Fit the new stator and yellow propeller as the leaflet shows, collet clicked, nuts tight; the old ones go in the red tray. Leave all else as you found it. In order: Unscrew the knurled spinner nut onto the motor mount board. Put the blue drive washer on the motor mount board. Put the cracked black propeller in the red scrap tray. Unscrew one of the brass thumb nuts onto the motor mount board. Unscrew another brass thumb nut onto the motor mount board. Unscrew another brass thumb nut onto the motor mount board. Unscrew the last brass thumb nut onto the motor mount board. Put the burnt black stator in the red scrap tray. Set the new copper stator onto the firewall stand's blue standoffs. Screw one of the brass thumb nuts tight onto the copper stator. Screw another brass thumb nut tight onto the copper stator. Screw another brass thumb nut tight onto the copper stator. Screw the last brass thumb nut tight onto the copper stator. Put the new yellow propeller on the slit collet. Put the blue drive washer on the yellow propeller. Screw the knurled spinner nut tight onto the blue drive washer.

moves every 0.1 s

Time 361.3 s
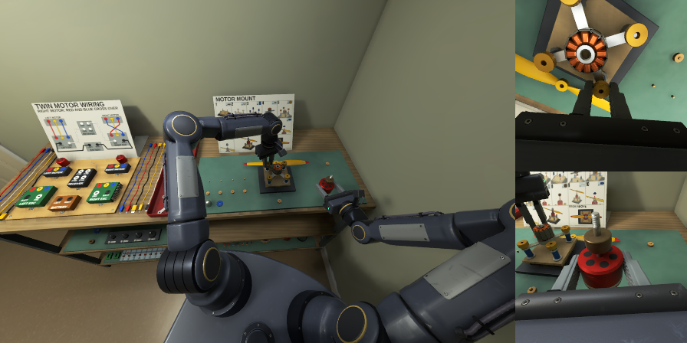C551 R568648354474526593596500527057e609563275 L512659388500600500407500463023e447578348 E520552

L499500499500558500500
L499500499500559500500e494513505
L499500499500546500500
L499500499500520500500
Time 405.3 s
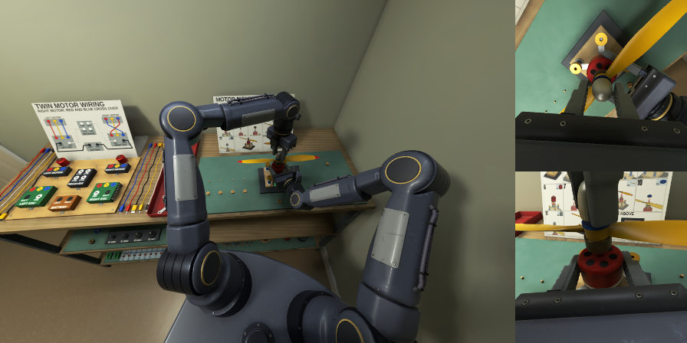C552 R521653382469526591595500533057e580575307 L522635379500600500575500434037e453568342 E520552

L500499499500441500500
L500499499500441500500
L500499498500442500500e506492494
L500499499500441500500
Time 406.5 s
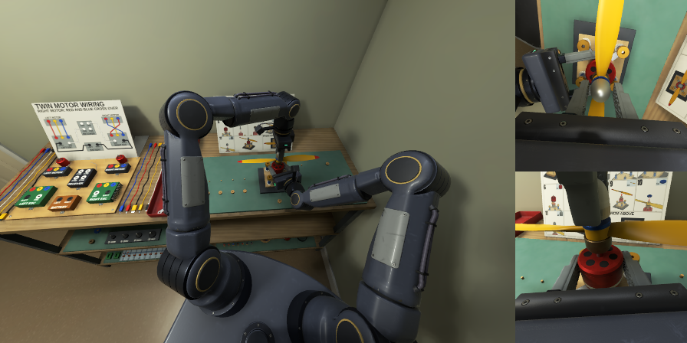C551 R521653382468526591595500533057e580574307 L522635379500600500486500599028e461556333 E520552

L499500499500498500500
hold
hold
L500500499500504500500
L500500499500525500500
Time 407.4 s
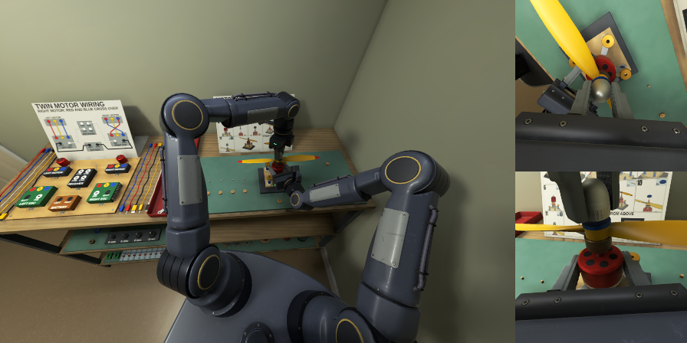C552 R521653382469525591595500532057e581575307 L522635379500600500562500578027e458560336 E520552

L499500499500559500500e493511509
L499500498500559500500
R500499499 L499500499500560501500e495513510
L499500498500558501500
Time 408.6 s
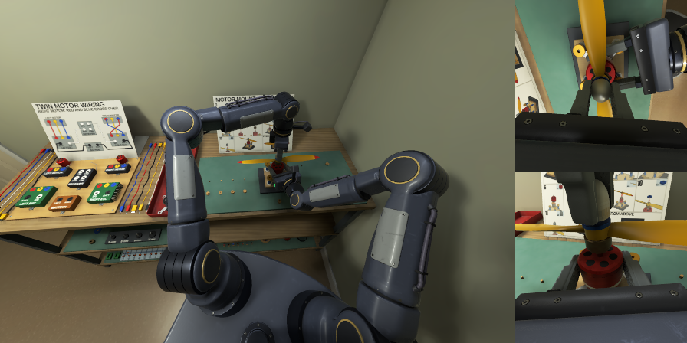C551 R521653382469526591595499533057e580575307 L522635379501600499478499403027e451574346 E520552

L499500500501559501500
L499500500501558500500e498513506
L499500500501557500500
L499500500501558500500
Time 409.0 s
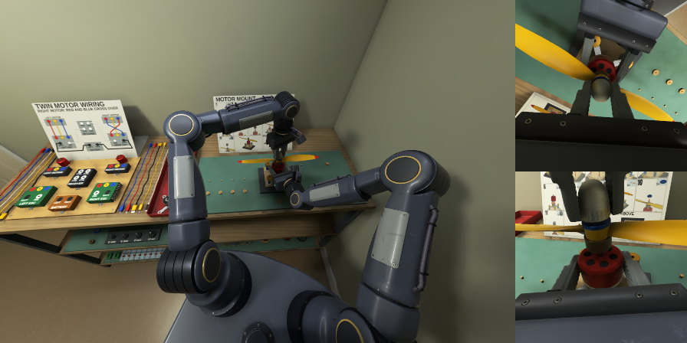C551 R521653382469526591595500533057e580574307 L522635379500600499410500457027e450579348 E520552

L499500500501558500500e499512506
L499500500501559500500
L499500500501554500500
L499500500501535500500e501508504
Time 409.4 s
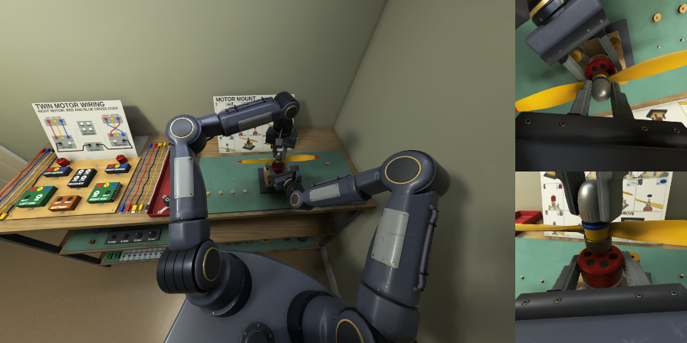C551 R521653382469526591595500533057e580574307 L522635379500600500405500532027e449583350 E520552

hold
hold
hold
L500500500501500501510
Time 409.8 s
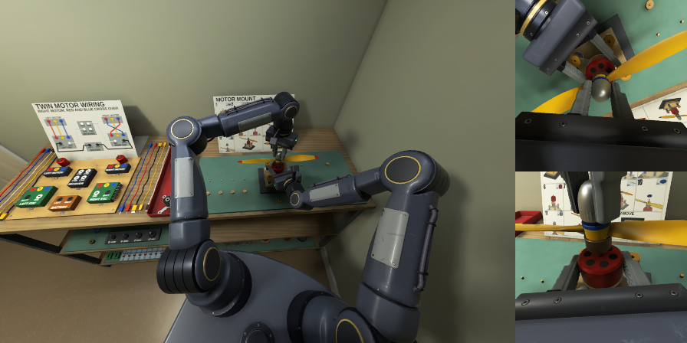C551 R521653382469526591595500533057e580574307 L522635379501600500414501550027e449584351 E520552

hold
hold
L499500500500499500500
hold
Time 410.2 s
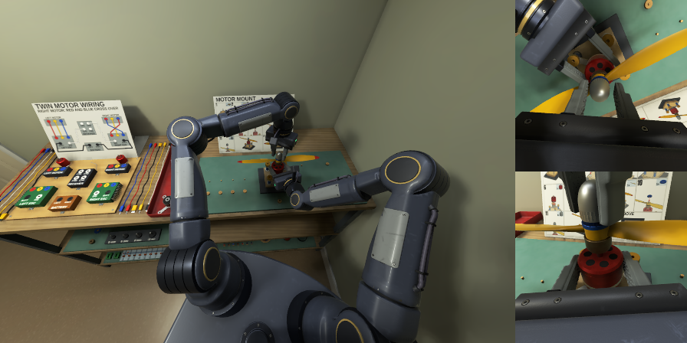C552 R521653382469526591595500533057e580575307 L522636379500600500414500550037e449584351 E520552

hold
L501499498501487500500
L501499498501463500500
L500499498500446500500e502492497
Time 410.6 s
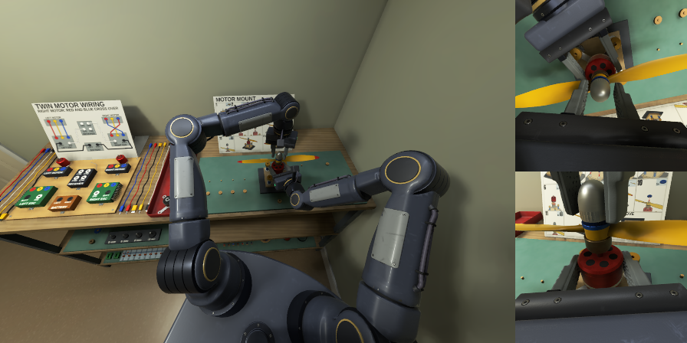C552 R521653382469526591595500533057e580575307 L522636379500600500404500527037e449582350 E520552

L500499499500441500500
L500499499500441500500
L500499499500441500500e502492496
L500499499500442500500
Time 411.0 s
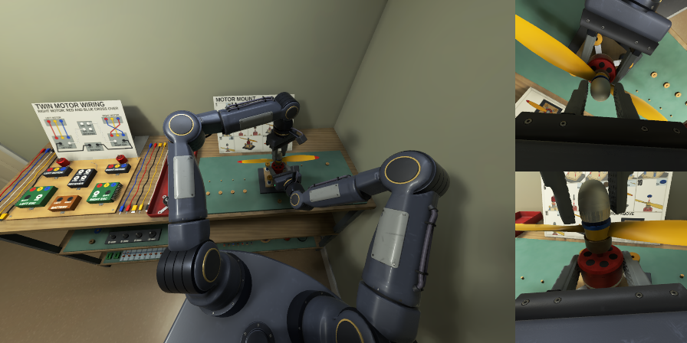C551 R521653382469526591595500533057e580575307 L522636379500600500426500433037e450578348 E520552

L500499499500440500500
L500499499501441500500e503490495
L500499499501441500500
L500499498500442499500
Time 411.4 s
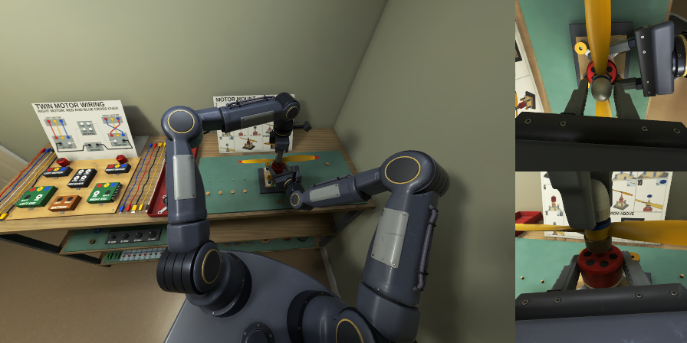C552 R521653382469526591595500533057e580575307 L522636379500600500495500400037e451573345 E520552

L500499499500441499500e504491495
L500499499500441500500
L500499499500442500500
L500499498500441500500e506491494
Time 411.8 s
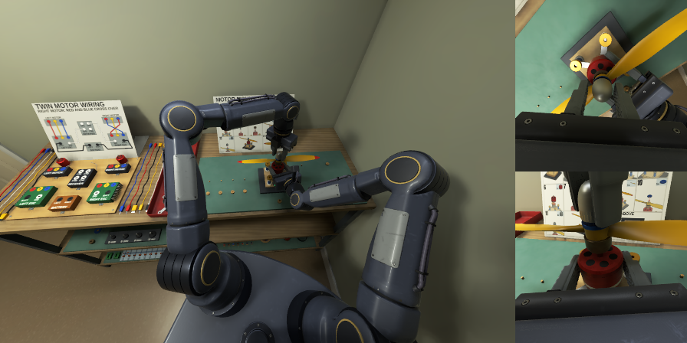C551 R521653382469526591595500533057e580575307 L522636379500600500582500443037e453567342 E520552

L500499498500442500500
L500499499500441500500
L500499499500442499500e506492495
L500499499500441499500
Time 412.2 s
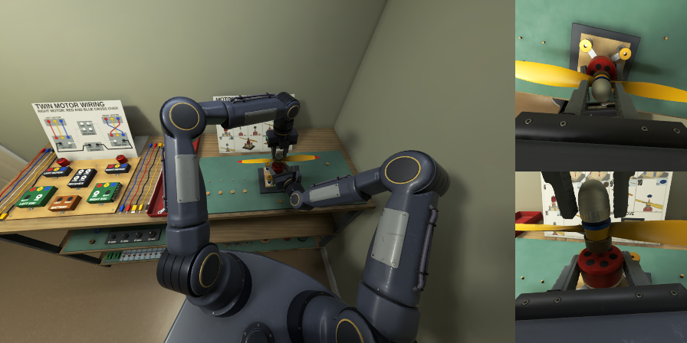C551 R521653382469526591595500533057e580575307 L522636379500600500596500528037e455563339 E520552

L500500499500441500500
L500499499500441500500e508493494
L500498499500442500500
L500499499500441500500
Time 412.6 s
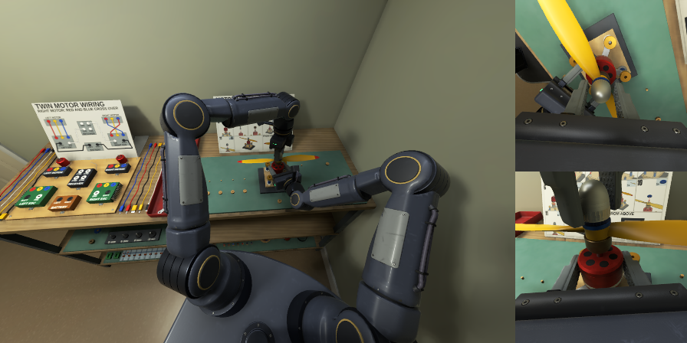C551 R521653382469526591595500533057e580575307 L522636379500600500548500588037e459559336 E520552

L500499499501441500500e507493494
L500499499501455500463
L500499499500480500500
hold
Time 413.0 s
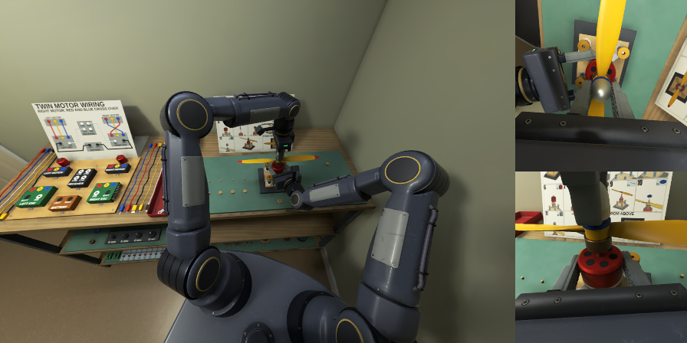C551 R521653382469526591595500533057e580575307 L522636379500600500486500599028e461557334 E520552

hold
hold
hold
L500500499500513500500
L500500499500537500500
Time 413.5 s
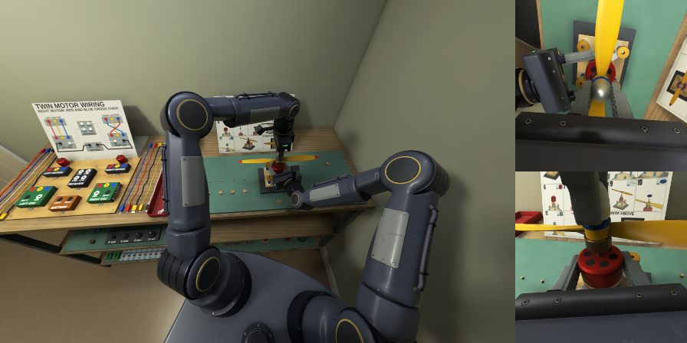C551 R521653382469526591595500533057e580575307 L522636379500600500493500600027e461557334 E520552

L500500499500554500500
L499500499500559500500e491511509
L499500499500558500500
L499500499500558500500
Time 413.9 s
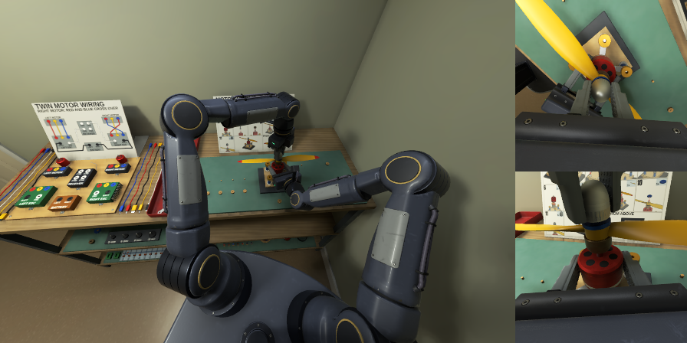C551 R521653382469526591595500533057e580574307 L522635379500600500563500578027e457560337 E520552

L499500499500559501500e494512510
L499500498500558501500
L499500499500559501500
L499500499500559501500e496512509
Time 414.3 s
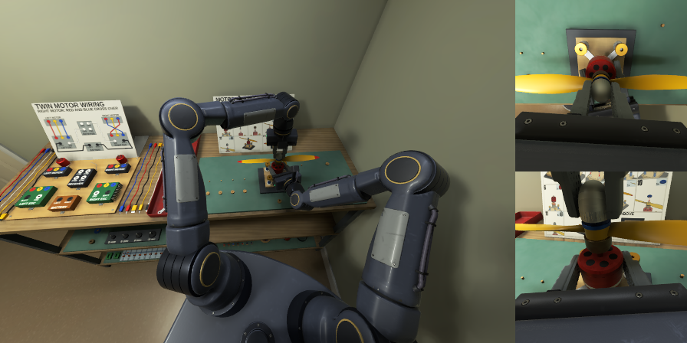C552 R521653382469525591595500533057e580575307 L522636379501600500599499488027e454565340 E520552

L499500499501558501500
L499500499501558501500
L499500499501559501500e497513508
L499500499501559501500
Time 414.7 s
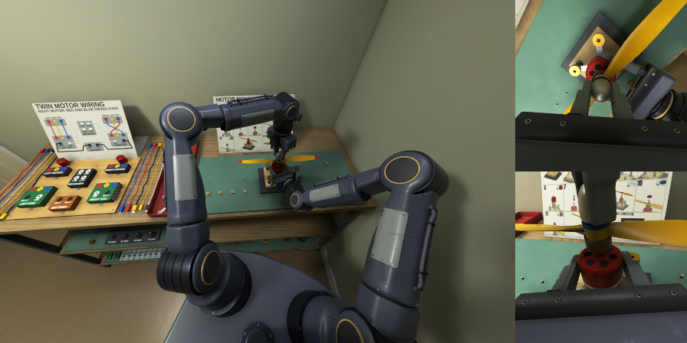C551 R521653382469525592595500533057e580575307 L522636379501600500554499416027e452570343 E520552

L499500499501559501500e497513508
L499500499501558501500
L499500499501560501500
L499500499501558501500e498514507
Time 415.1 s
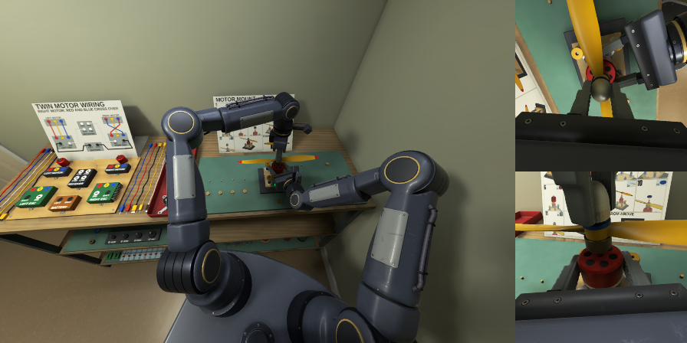C552 R521653382469525591595500533057e580575307 L522636379500600499477499403027e451574346 E520552

L499500500501558500500
L499500500501559500500
L499500499501558500500e499511505
L499500499501559500500
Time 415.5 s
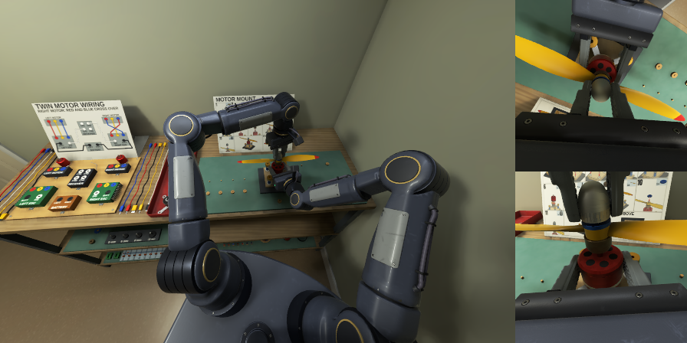C551 R521653382469526591595500533057e580574307 L522636379500600500405500467027e449580349 E520552

L499500499500558501500e499512505
L499500500500559501500
L499500500501546501500
L499500499501522500500
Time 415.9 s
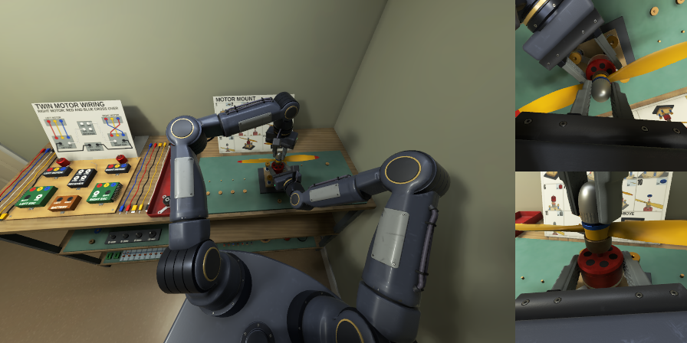C551 R521653382469526591595500533057e580574307 L522636379500600500411501546027e449583350 E520552

hold
hold
L500500500500500501510
hold
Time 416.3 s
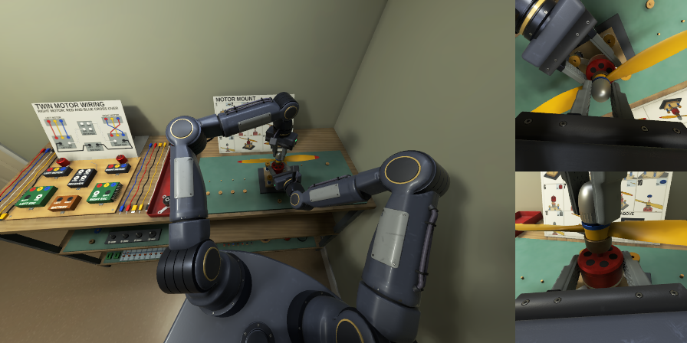C551 R521653382469526591595500533057e580575307 L522636379501600499414501551027e449584351 E520552

hold
L499500499
hold
hold
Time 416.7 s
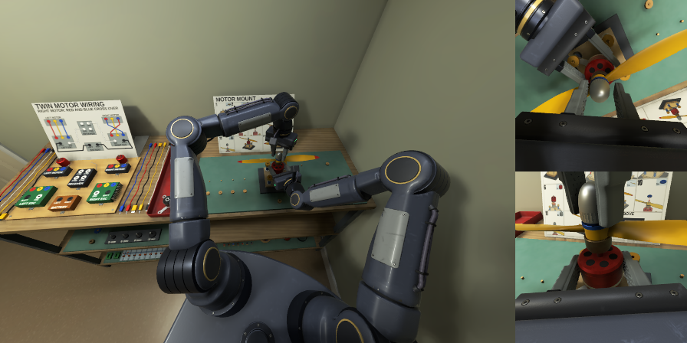C552 R521653382469526591595500533057e580575307 L522636379500600499414501550037e449584350 E520552

L501499498501496500500
L501499498501475500500e502499500
L501499499500453500500
L500499499500443500500
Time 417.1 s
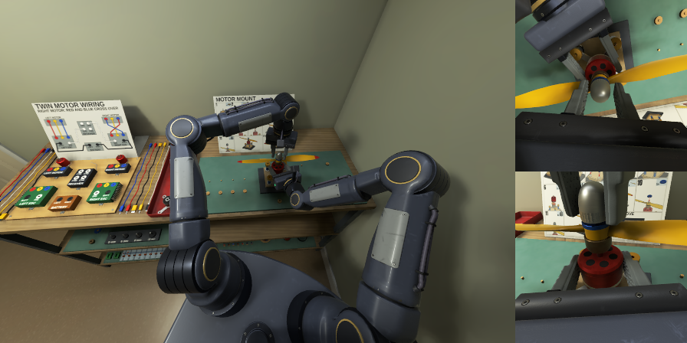C552 R521653382469526591595500533057e580575307 L522636379500600500401500516037e449582350 E520552

L500499499500441500500e503491496
L500499499500442500500
L500499499500442500500e503491496
L500498499500442500500
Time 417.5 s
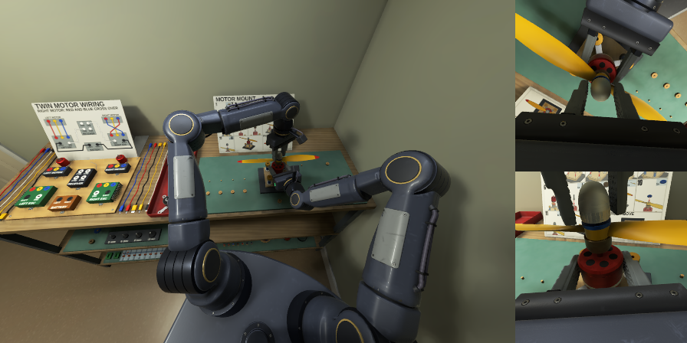C552 R521653382469526591595500533057e580574307 L522636379500600500426500432037e450577348 E520552

L500499498500442500500e503491496
L500499498500441500500
L500499499500441500500
L500499499500442500500e504491495
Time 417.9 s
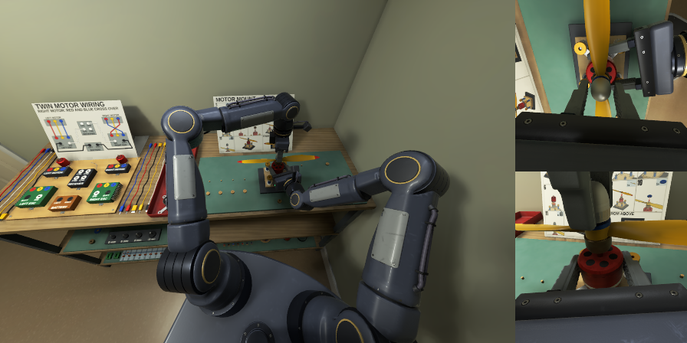C551 R521653382469526591595500533057e580575307 L522636379500600500506500400037e451572345 E520552

L500499499500440500500
L500500499500441500500
L500499499501441500500e505491494
L500499498500442500500
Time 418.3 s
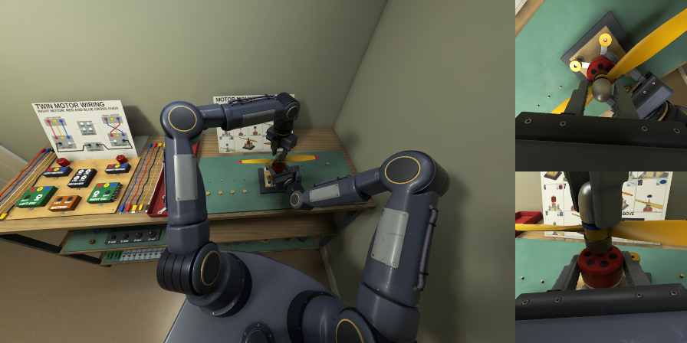C551 R521653382469526591595500533057e580575307 L522636379500600500576500435037e453568342 E520552

L500499499500442499500
L500499499500441500500e506491494
L500499499500441500500
L500499499500441500500
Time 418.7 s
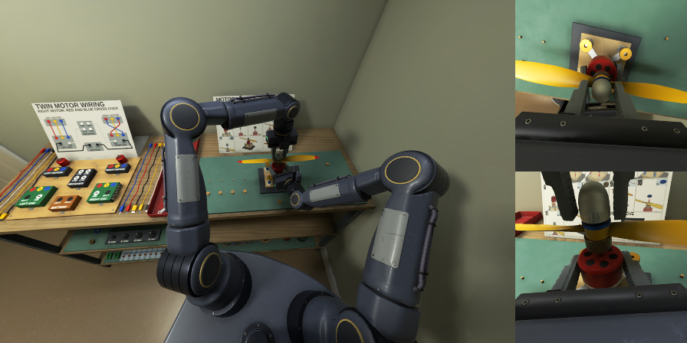C552 R521653382469526591595500533057e580575307 L522636379500600500596500529037e456563339 E520552

L500499499500441500500e506493494
L500499499501441500500
L500499499501441500500
L500499498500441500500e507493493
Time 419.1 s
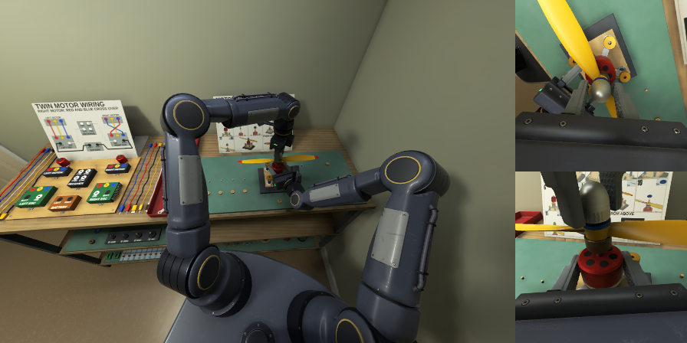C551 R521653382469526591595500533057e580575307 L522636379500600500537500593037e459559335 E520552

L500499499500446499464
L500499499500467500500
L500499498500488500500
L500500499
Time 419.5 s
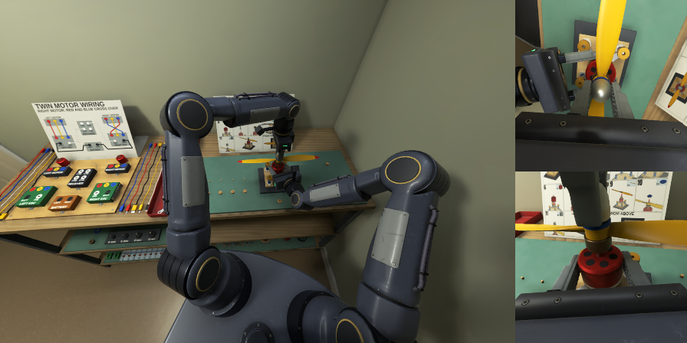C551 R521653382468526591595500533057e580575307 L522636379500600500485500599027e461557333 E520552

L500500499500505500500
L500500499500526500500
L500500499500547500500e493508508
L500500499500557500500
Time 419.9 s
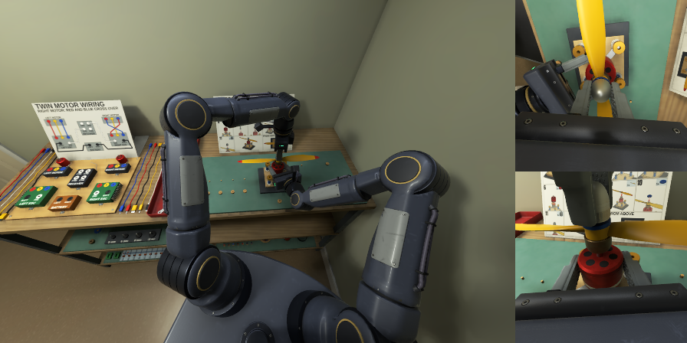C551 R521653382469526591595500533057e580575307 L522636379500600500523500597026e459558335 E520552

L500500499500558500500
L500500499500558500500e493512509
L500500498500559500500
L499500498500558500500
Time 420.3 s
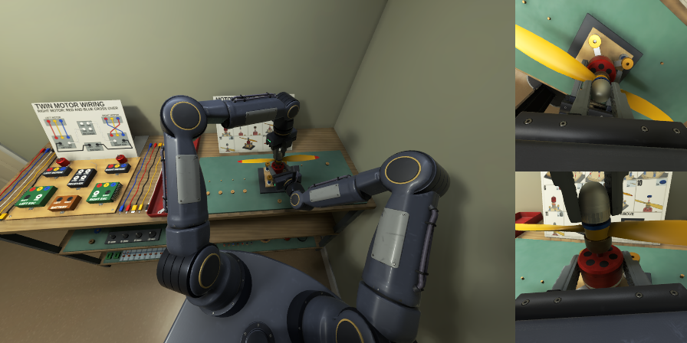C552 R521653382469525591595500533057e581575307 L522636379501600500590500543026e456562338 E520552

L499500498500559501500e494512510
L499500498500559501500
L499500499500558501500
L499500499500558501500e496513508
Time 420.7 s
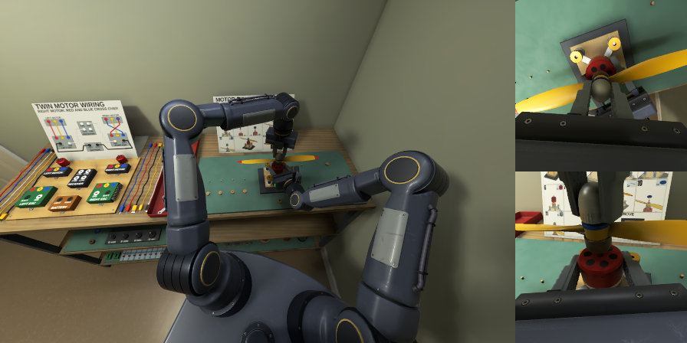C552 R521653382469525592595500533057e580575307 L522636379501600500594499467026e453567341 E520552

L499500499500559501500
L499500499501559501500e496513508
L499500499501559501500
L498500499501558501500
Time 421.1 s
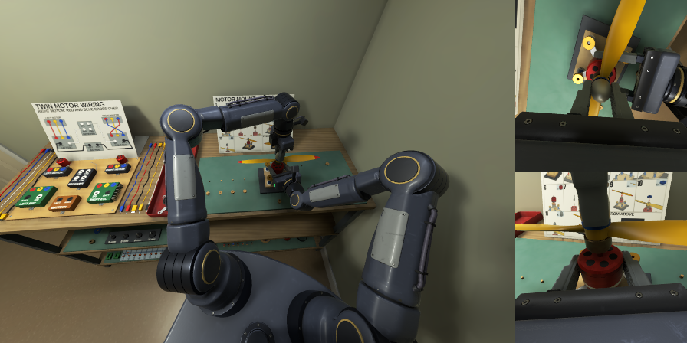C552 R521653382469525592595500533057e580575307 L522636379501600500522499402026e451572345 E520552

L498500499501558501500e498513507
L498500499501560501500
L499500500501558501500
L499500500501558501500e499513507
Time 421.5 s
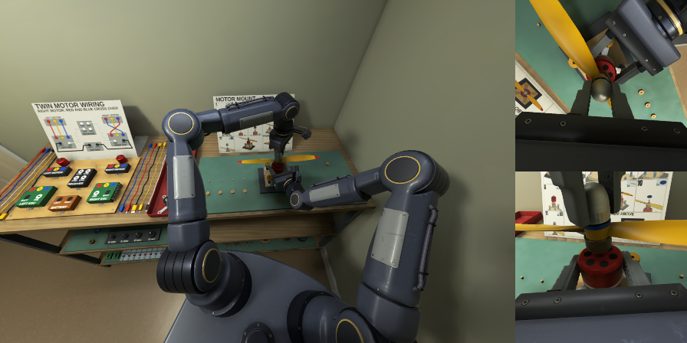C551 R521653382469526591595499533057e580574307 L522636378500600500438500422026e450576347 E520552

L499500500501559500500
L499500500501558500500
L499500500501557500500e500512505
L499500500501558500500
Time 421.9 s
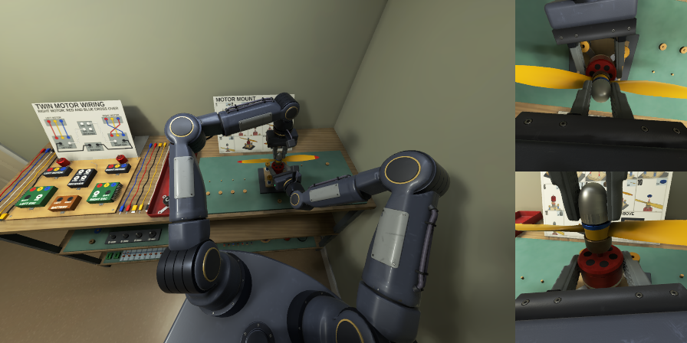C551 R521653382469526591595500533057e580574307 L522636379500600500400500499026e449582350 E520552

L499500500501556500500
L499500500500533501500e502507504
hold
hold
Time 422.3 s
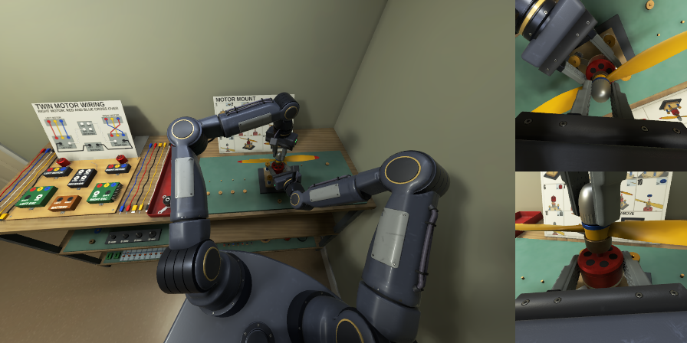C551 R521653382469526591595500533057e580575307 L522636379500600499413501550026e449585351 E520552

L499500499501500500500
hold
hold
L500500500500499501510
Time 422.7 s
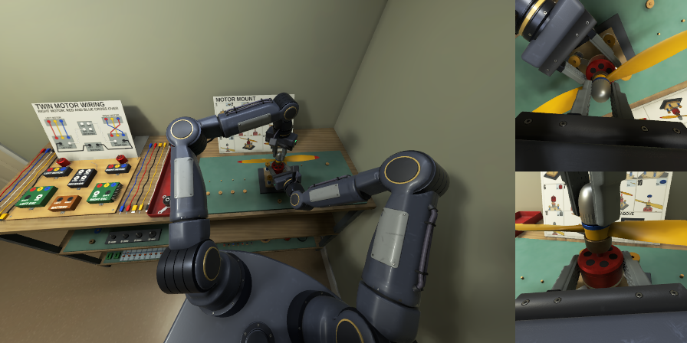C551 R521653382469526591595500533057e580575307 L522636379501600500414501551026e448585351 E520552

hold
hold
hold
hold
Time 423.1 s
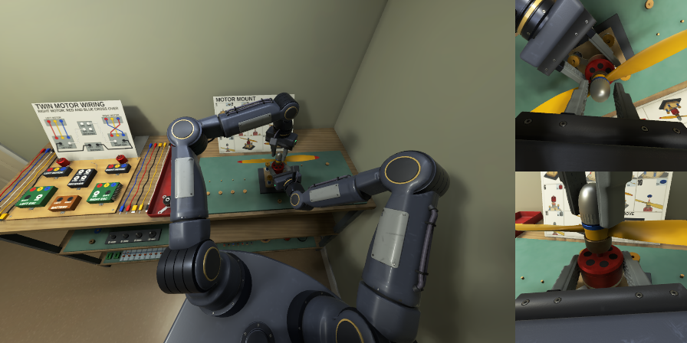C552 R521653382469526591595500533057e580575307 L522636379500600500413500550036e449585351 E520552

hold
L500499498501496500500
L500499498501475500500
L500499499500453500500e502493497
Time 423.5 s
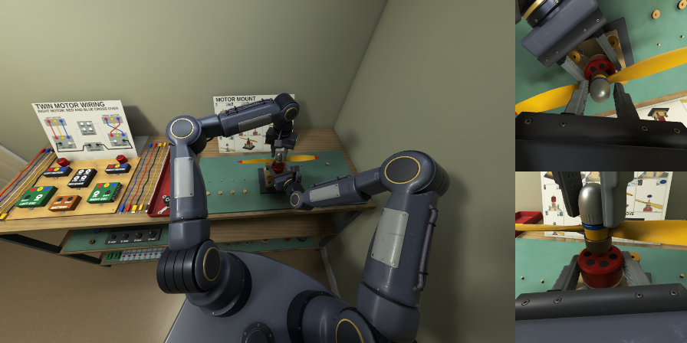C551 R521653382469526591595500533057e580575307 L522636379500600500403500525036e449583350 E520552

L501498499500444500500
L500499499500442500500e504492497
L500499498500441500500
L500500499500443500500
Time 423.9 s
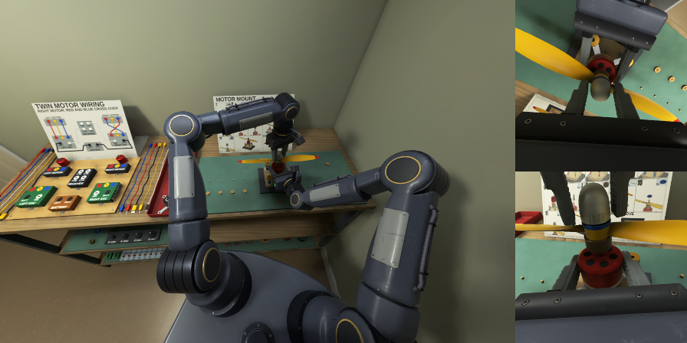C552 R521653382469526591595500533057e580575307 L522636379500600500419500441036e450579348 E520552

L500499499500441500500e503491496
L500498499500442499500
L500499499500441500500
L500499498500441500500e504491495
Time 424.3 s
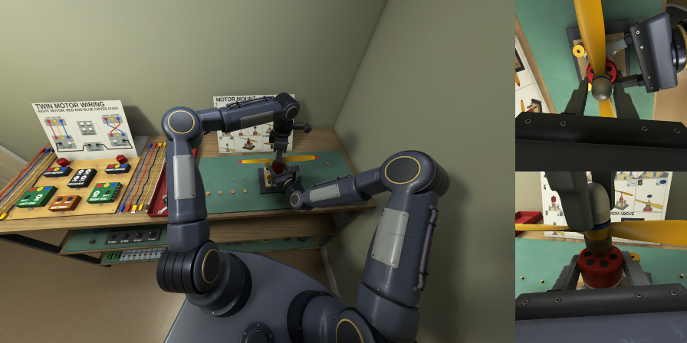C551 R521653382469526591595500533057e580575307 L522636379500600500495500400036e451574346 E520552

L500499498500441500500
L500499499500441500500
L500499499500442500500e505491495
L500499499500441500500
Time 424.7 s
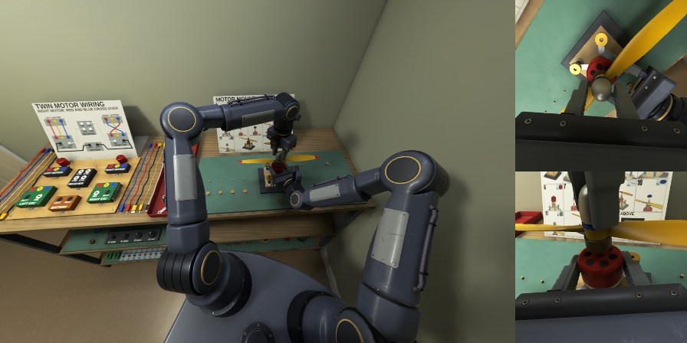C551 R521653382468526591595500533057e580575307 L522636379500600500567500426036e452569343 E520552

L500500499500441500500
L500499499501441500500e506491494
L500499498500441500500
L500499499500441499500
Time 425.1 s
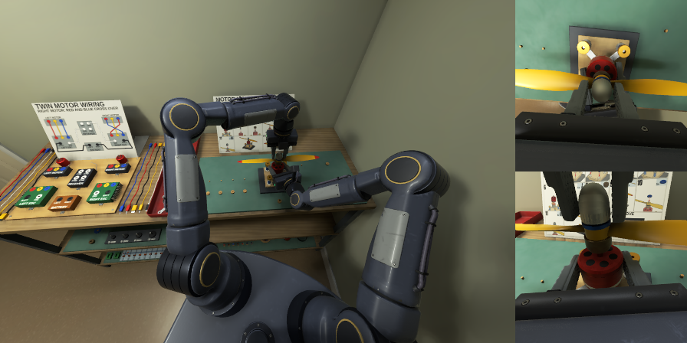C551 R521653382469526591595500533057e580575307 L522636379500600500599500517036e455564340 E520552

L500499499500442500500e506492494
L500499499500440500500
L500499499500440500500
L500499499501441500500e507492493
